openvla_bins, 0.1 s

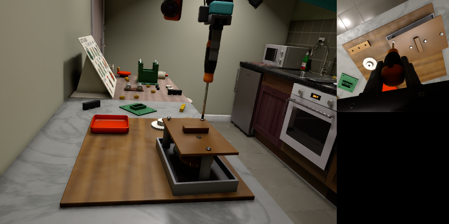R 112 -147 609, -8 94 33, -1 33 -94, 33. Camera 334, 9 -94 -32

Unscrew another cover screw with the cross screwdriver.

128 128 128 131 89 115 55
